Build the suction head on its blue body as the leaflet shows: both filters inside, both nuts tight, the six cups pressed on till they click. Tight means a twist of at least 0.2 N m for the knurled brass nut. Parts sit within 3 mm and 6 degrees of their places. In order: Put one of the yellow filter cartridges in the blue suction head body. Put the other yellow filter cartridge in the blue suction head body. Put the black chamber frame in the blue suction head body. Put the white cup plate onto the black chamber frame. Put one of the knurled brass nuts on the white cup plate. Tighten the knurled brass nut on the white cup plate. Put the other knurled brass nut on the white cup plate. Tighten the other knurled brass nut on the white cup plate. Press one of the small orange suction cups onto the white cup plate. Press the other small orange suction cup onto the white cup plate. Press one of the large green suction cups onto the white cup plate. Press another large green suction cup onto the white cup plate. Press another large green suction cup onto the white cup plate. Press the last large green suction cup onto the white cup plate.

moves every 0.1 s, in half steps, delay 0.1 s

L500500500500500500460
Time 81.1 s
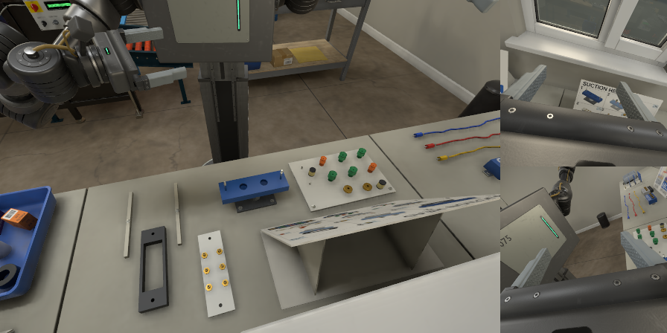C550 R465553373584507554550528418110e368585373 L612529362529529409405500470110e626510477

L498510499504500502460
L496526498510500502460
L495550496519502506460
L492572492529502508460
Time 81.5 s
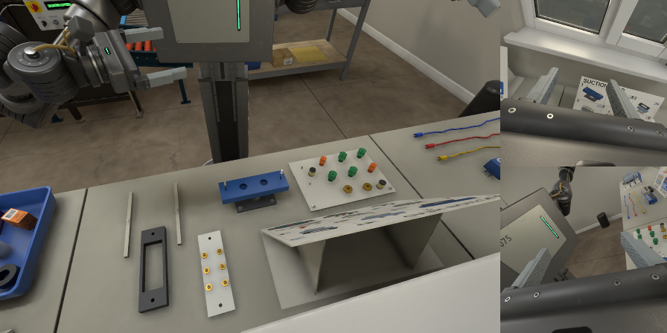C550 R465553373584507554550528418110e368585373 L611532362528533410405500470070e626510476

L492588492535502510461
L492592494537502511500
L490600493535502510500
L489610491529502508500
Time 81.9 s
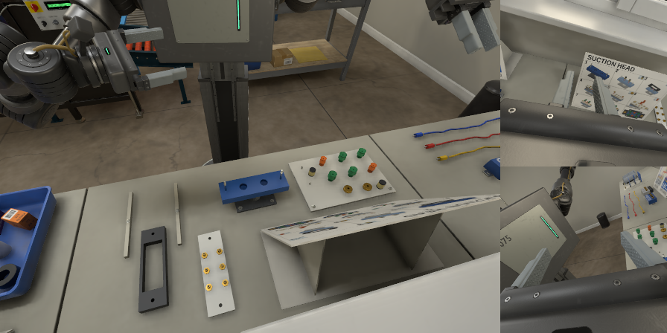C550 R465554373584507554550529418110e368585373 L610549360524554419404500472031e626506469

L489620489523502507500
L491624490521502507500
L492626492521502507500
L492624494517502505500
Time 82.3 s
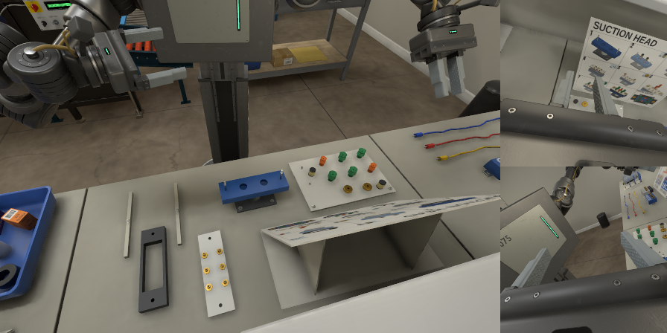C550 R465553373584507554550529418110e368585373 L608572358520568429404500473031e630511457

L490624493516502504500
L490620492514502504500e517576451
L492620492e515586465
L493620491500502500500e513602486
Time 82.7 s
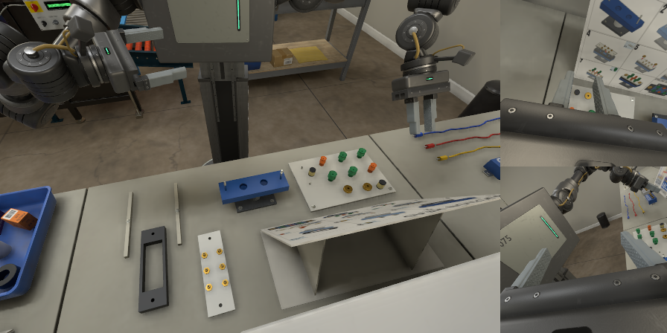C550 R465553373584507553550528418110e368585373 L606596357517575436403500474031e634524446

L496612494e512642514
L497596497494502500500e503642525
L494584493492500499500e495626528
L494586493488500497500e485616541
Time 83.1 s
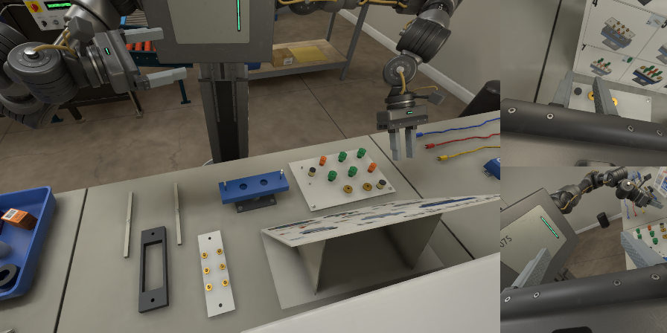C550 R465554373584507554550529418110e368585373 L606617356516574435403500475031e636548446

L493592491484500496500
L499584497486500496500
L503558499488500497500
L503530499
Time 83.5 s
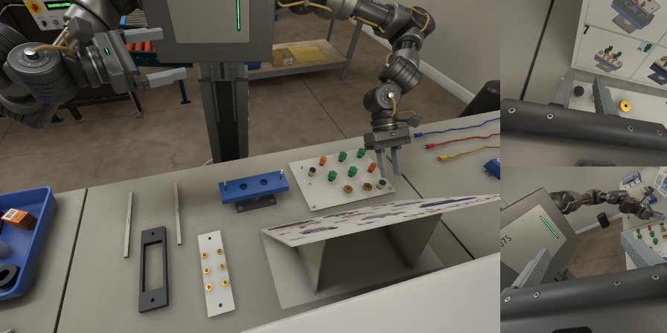C550 R465554373584507554550529418110e368585373 L605633354518568429403500475031e631573456

L498514499496500498500
hold
hold
hold
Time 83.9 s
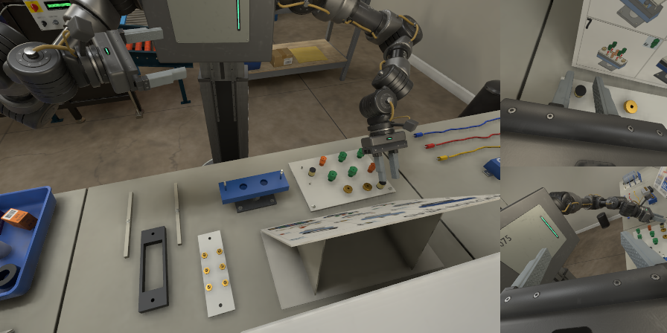C550 R465554373584507554550528418110e368585373 L605636354519567428403500475031e628581461

L498508504
L497520507500498500500
L495532507
L497534503
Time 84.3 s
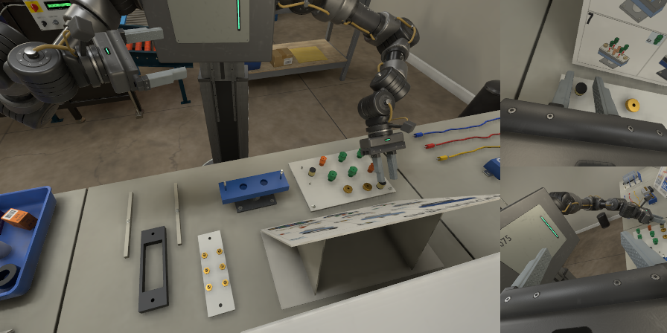C550 R465553373584507554550529418110e368585373 L605638355519567428403500474031e627582462

L497528501
L499520502
L500510500
hold
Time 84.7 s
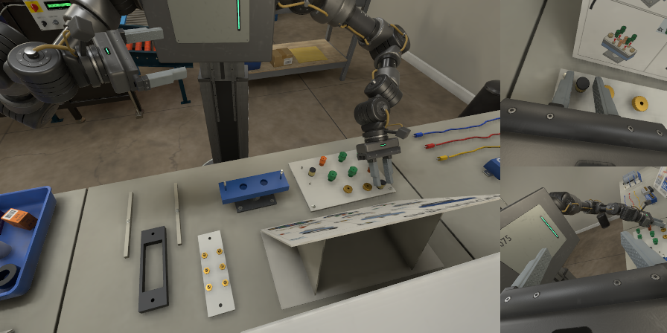C550 R465553373584507554550529418110e368585373 L605644355519566428403500474031e624588464

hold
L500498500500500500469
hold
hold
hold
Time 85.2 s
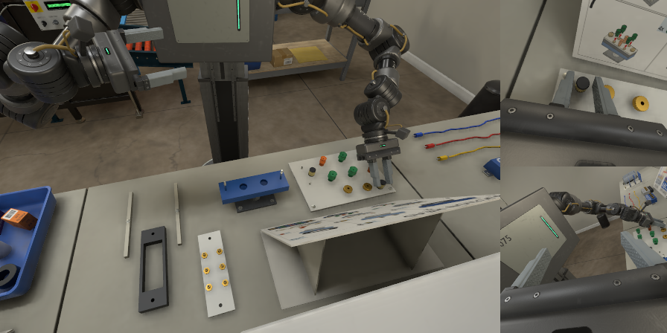C550 R465553373584507554550529418110e368585373 L604644355519566428403500474023e624589464

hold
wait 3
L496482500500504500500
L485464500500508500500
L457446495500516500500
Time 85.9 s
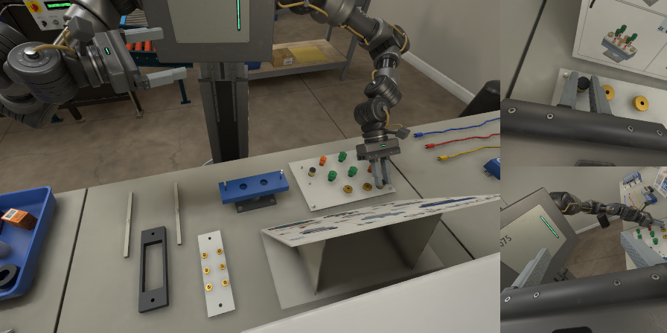C550 R465554373584507554550529418110e368585373 L604643355519566428403500475018e624588464

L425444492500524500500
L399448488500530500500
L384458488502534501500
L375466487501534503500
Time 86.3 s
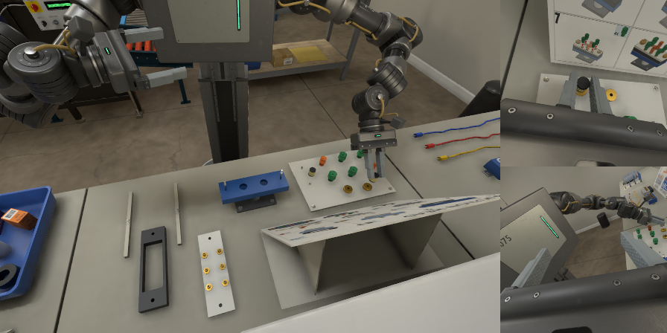C550 R465553373584507554550528418110e368585373 L595634354511566426401500486020e628581458

L373472488499534502500
L372478489500532500500
L370480489500532500500
L371482487502530501500
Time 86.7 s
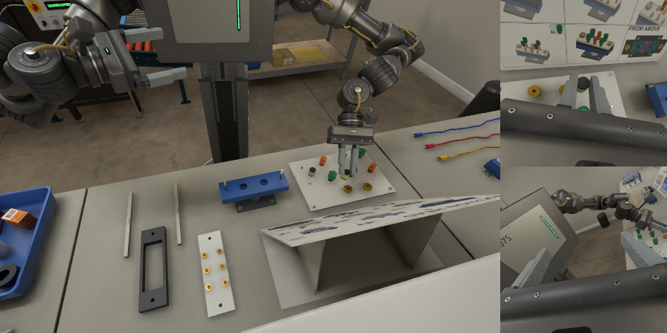C550 R465553373584507554550529418110e368585373 L568627352492566425401500510018e625587444

L371486487502530501500
L372488489502530501500
L371492491500530500500e437518382
L371494491500530500500e437506387
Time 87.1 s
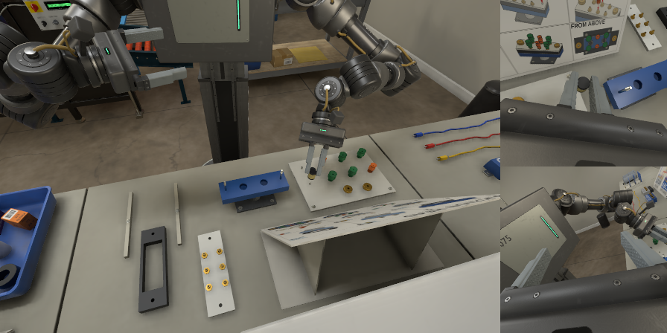C550 R465554373584507554550529418110e368585373 L543624349478566429405500530018e616594421

L372496489500530500500e438496396
L372500489502534501500e433506413
L376504491502536501500e428522435
L388508494500530500500
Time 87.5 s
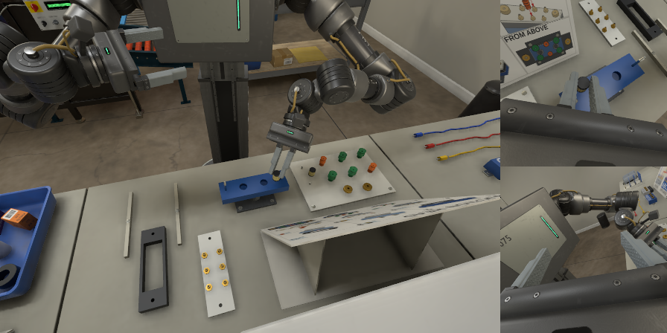C550 R465553373584507554550528418110e368585373 L518623347464566435413500548018e603595401

L406512495500520500500
L438518498
L470522498
L493518501
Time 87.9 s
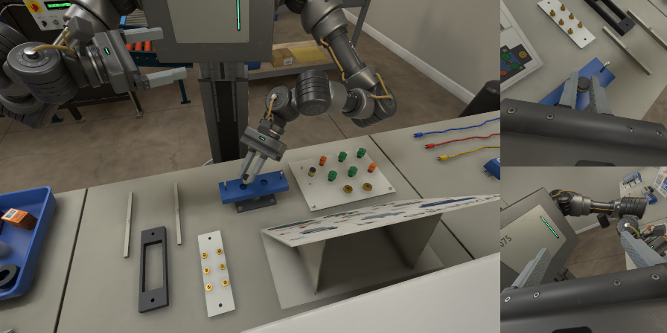C550 R465554373584507554550529418110e368585373 L500626346455567441421500561018e590601393

hold
hold
hold
hold
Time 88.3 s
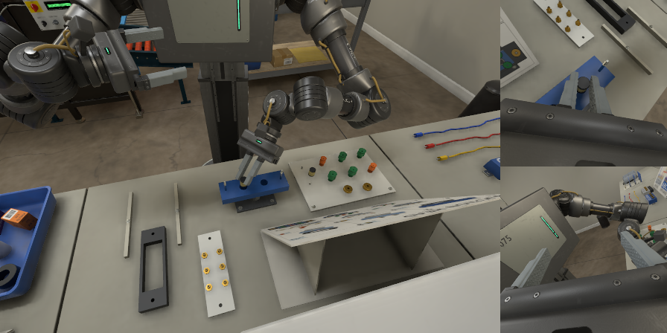C550 R465553373584507554550528418110e368585373 L499628346454567441421500561018e589604396

L498502499
L499504497
L498506499
L498508499
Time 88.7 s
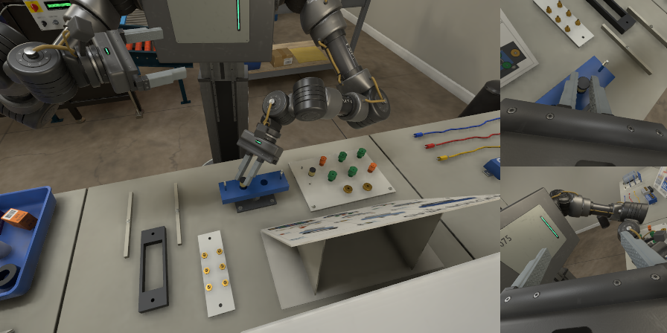C550 R465553373584507554550529418110e368585373 L499629346455567441421500561018e589605396

L500510500
L500512500
L500512500
L500500500
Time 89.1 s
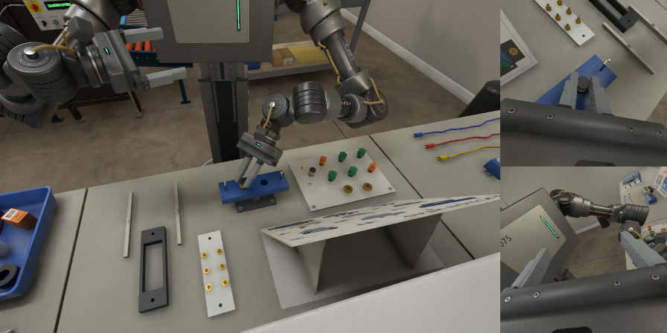C550 R465553373584507554550529418110e368585373 L499630345455567441421500561018e589606398

hold
hold
hold
hold
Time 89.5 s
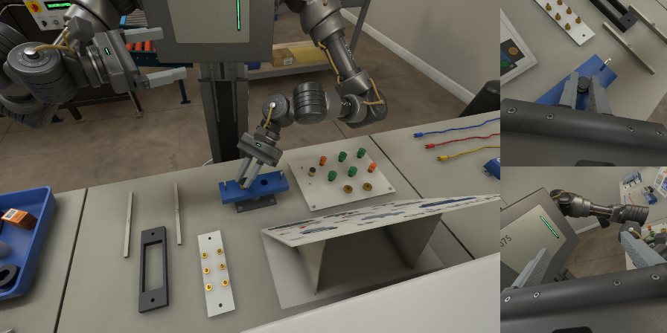C550 R465553373584507554550528418110e368585373 L499630345455567441421500561018e589606398

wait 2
L501502498
hold
L503502499
L502500501
L501500503
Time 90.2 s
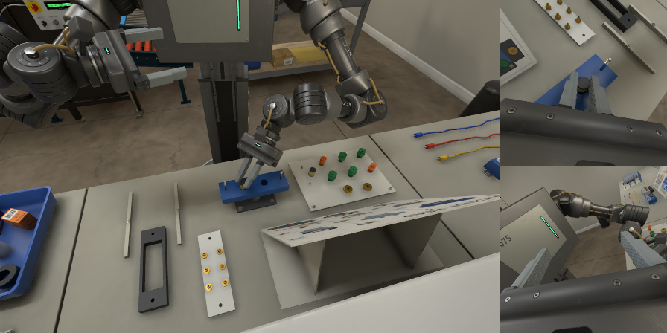C550 R465553373584507554550528418110e368585373 L499631345454567441421500561018e589607399

hold
L498500504
L497502503
L496502500
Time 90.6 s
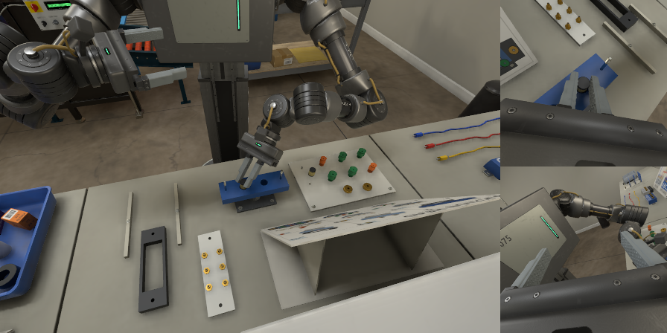C550 R465553373584507554550529418110e368585373 L499631346455567441421500561018e589607399

hold
L497500497
L500500496
L502500496
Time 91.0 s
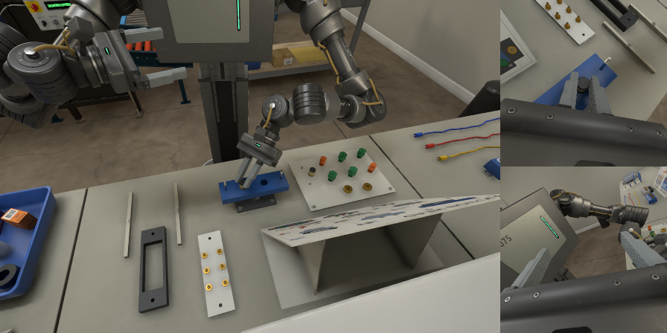C550 R465553373584507554550529418110e368585373 L498631346455567441421500561018e589607399

L501500498
L500500500
hold
hold
L500502500
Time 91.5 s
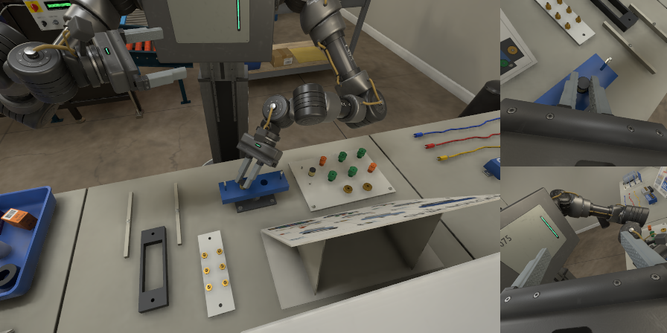C550 R465553373584507554550529418110e368585373 L499631345455567441421500561018e589607399

L500506500
L500508500
L500508500
L500506500
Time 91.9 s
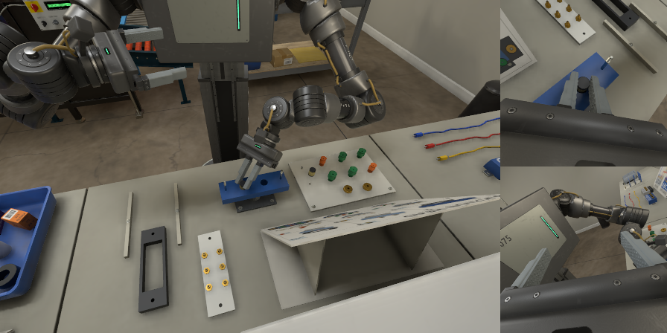C550 R465553373584507554550529418110e368585373 L499632345455567441421500561018e589608400

L500506500
hold
L500508500
L500500500500500500500
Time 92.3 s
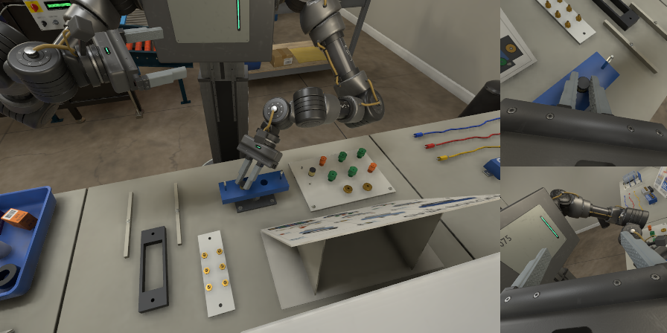C550 R465553373584507554550528418110e368585373 L499633345454566441421500561018e589609401

hold
hold
hold
hold
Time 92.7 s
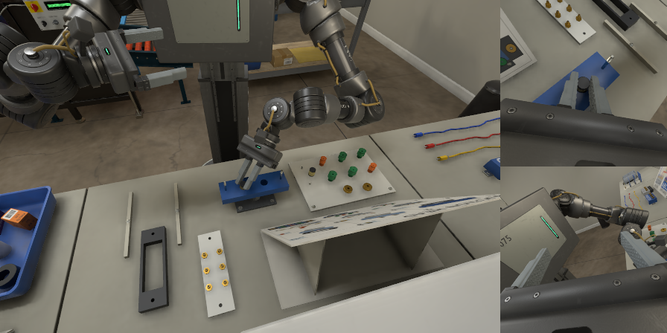C550 R465553373584507554550529418110e368585373 L499633345454566441421500561018e589609401

hold
L500500500500500500510
hold
hold
L499500502
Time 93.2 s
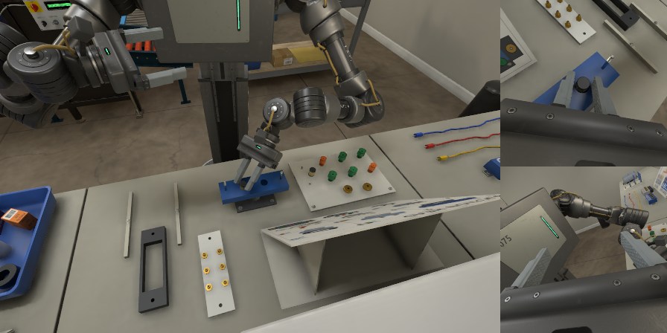C550 R465553373584507554550529418110e368585373 L499633345455566441421500561028e589609401

hold
hold
hold
L500482500500502500500
L506464502500504500503
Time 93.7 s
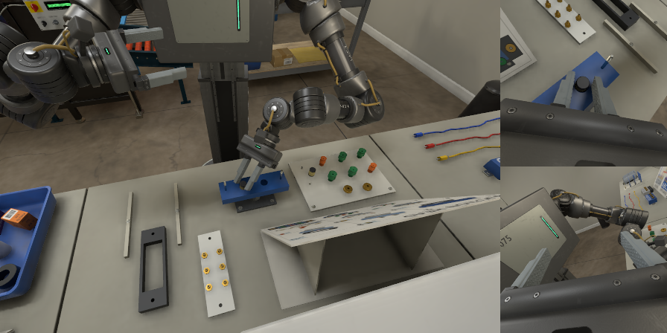C550 R465553373584507554550528418110e368585373 L499633346454566441421500561028e589609402

L526450511500514500500
L549450523503522499500
L573450533503532499500
L587456541503538499500
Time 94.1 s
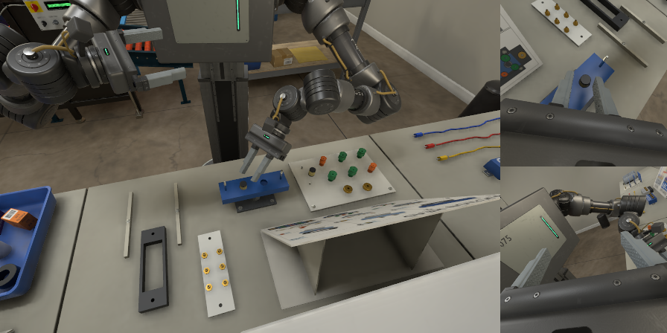C550 R465554373584507554550529418110e368585373 L504623348449567446427500569031e596600397

L598466546501542498500
L602478547501540498500
L606498547501530498500
L608520543502516501500
